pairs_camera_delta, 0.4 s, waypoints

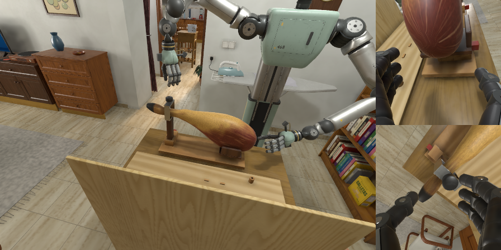R -93 -227 867, -3 82 57, 55 49 -68, 60, tips 0 -39 145, 23 38 146, 0 38 147, -23 38 147. L 414 95 932, -96 23 16, 9 -28 96, 111, tips 0 65 145, 23 -63 147, 0 -63 146, -23 -64 147. Base. Camera 746, 4 -81 -59

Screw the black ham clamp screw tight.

done
